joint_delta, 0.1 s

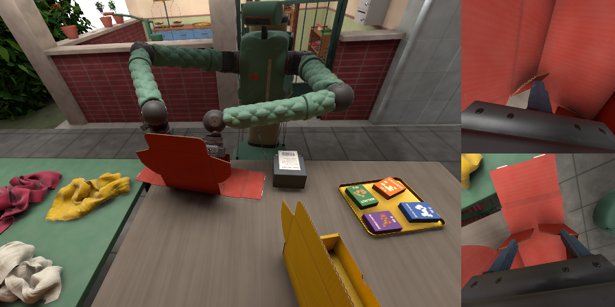R joints 113 38 -119 83 109 -78 -53, 900 -271 85, 1 0 -100, -100 -2 -1, 86. L joints 93 17 -93 85 62 -77 -17, 939 -74 58, 53 2 -85, -85 -3 -53, 0. Torso joints 455. Base. Camera 1467 175 635, -74 -23 -63, -25 97 -6

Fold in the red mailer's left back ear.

R492498497497500503498502 L498483501470493508491500 T499 B500500500
